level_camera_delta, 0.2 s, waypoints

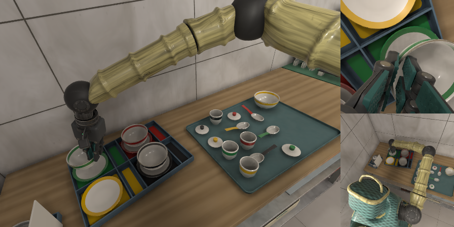R -312 447 415, -22 97 3, -96 -23 14, 9. Base. Camera 559, -6 59 80, 99 11 0

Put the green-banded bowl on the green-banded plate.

R500500501500500500491 B500500500
